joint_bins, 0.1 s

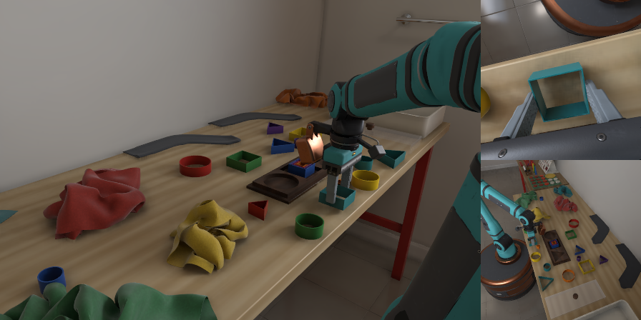R joints 67 -21 132 0 69 -47, 202 -333 33, 0 0 -100, 34 94 0, 63. Camera 161 527 462, 29 -87 -39, -94 -33 3

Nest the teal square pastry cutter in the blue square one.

128 128 124 128 132 128 142
